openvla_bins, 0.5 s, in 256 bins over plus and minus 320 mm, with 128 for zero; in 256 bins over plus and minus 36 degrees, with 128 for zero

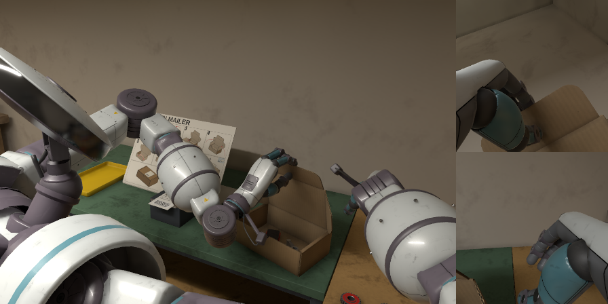R 338 133 964, -15 53 84, 76 -47 44, 43, tips 21 27 153, 30 90 154, 6 90 155. L 162 54 1000, 68 -8 73, -13 96 24, 15, tips 22 -46 153, 30 -83 155, 6 -79 155. Base. Camera 1470, 3 -94 -34

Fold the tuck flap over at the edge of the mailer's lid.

128 128 128 128 128 128 92 128 128 128 128 128 128 128 128 128 127 140 132 133 130 122 18 128 126 128 128 128 128 128 127 128 128 128 128
